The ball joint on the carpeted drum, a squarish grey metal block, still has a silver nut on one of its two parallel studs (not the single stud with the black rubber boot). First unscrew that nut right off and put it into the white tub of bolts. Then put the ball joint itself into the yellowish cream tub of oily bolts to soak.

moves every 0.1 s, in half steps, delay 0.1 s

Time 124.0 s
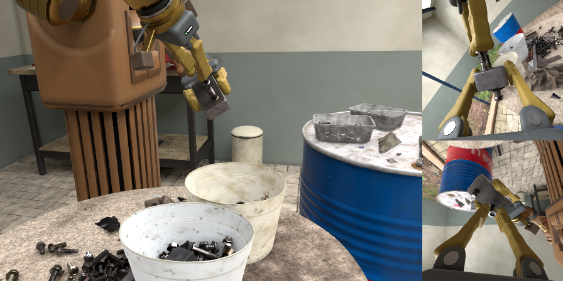C519 R494525413537574557430482569013e441423420 L497535412510510401412548496045e482548540

R496502502536572556510
R497502504549600578500e586528540
R497500504552608584500
R495498503554610585500e583534542
R495498503554612583500
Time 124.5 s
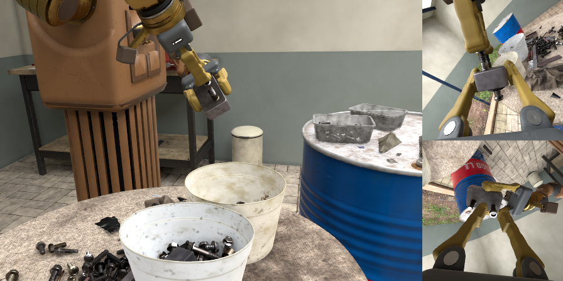C519 R494525413536574557491442581023e451425427 L498536413511510401412547495045e482548541

R496498502554612583500
R496498502554610583500e566542530
R496498502556610584500
R496498502556610584500
R496498502554610585500e555544522
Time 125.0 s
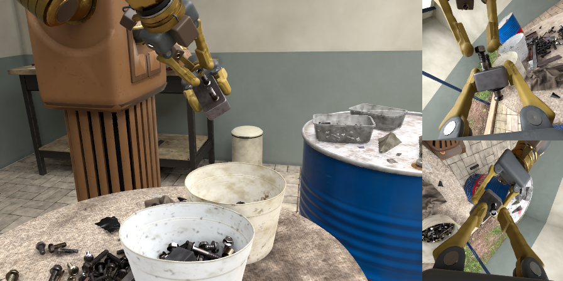C519 R494525413537574557578442525023e460429435 L498536413511510401412548496045e482548541

R496498500554610585500
R495500503554610585500e553544521
R496498502554610583500
R496498502554610583500e544544517
R496498502554610583500
